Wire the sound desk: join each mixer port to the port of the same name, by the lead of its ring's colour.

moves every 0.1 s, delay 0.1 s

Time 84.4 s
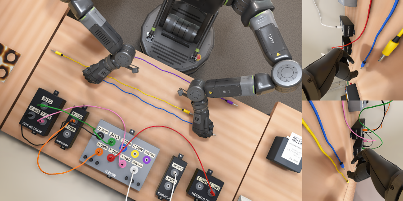C584 R433774310433567533456500410015t515526624i515568625m506543574r490540566l478540559e430703368 L563774247567566467544500590015t515474625i515432626m506457575r490459566l479461560e612707293

L500499501
hold
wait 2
R499499501 L499499501
R498500502 L498498501
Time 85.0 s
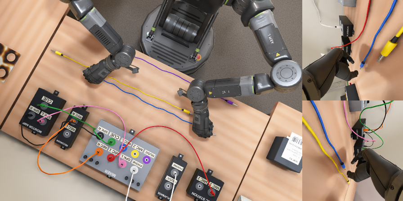C584 R433774310433567533456500410015t515526624i515568625m506543574r490540566l478540559e430703368 L563775247567567467544500590015t515474625i515432626m506457575r490459566l479461560e612707293

hold
hold
hold
R500506500 L500506501t500499500i500502500
R500513500500499500500t500501500 L500513500t500497500i500503500
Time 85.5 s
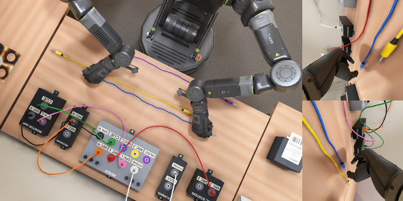C584 R433775310433567533456500410015t515526624i515568625m506543574r490540566l478540559e430703369 L562774247567567467544500590015t515474625i515432626m506457575r490459566l479461560e612707293

R500518500t500505499i500495499m500500499r500500499l501500499 L500519500t501495499i501505499m500500499
R500517500t500503500i500497500m500501500r500500501l501499501 L500517500t500498500i500503500m500499500
R500514500t499508501i500492501 L500514501t500496500i500505500
R500509501t499504501i500495501m500500501r500500501l500500501 L500508501
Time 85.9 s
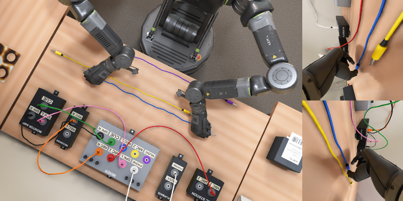C584 R433781310433567533456500410011t516529623i515565624m506543573r490540566l479539559e430707367 L562781246567567467544500590009t515471624i516436625m507457574r490459566l479461560e611711292

R500504501t500504499i500496499m500500499r500500499l500500499 L500504501t500496500i500506500
Rt501511497i502489497m500500497r500500497l500500497 Lt500495500
Rt502515496i503484495l501500497
Rm500500497r500500497 L501502501501500500500t501496499i501507498m500501499
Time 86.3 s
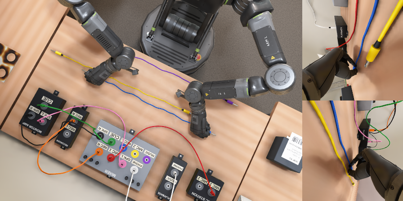C584 R433783309433567532456499410003t515535623i515561625m507544573r490540565l479539559e430708366 L562783246567567467544501590004t515467624i515439626m507456574r490459566l479461560e610712291

Rm500500497r500500497l501501497 Lt501492497i502512496m500501497r500500498l500500498
R501503502m500500497r500500497 L501502502t502487495i503517494r500500497l501500497
Rm500500497r500500497l500500498 Lm500500497
Rm500500497r500500497l500500498 Lm500500497r499500497l501499497
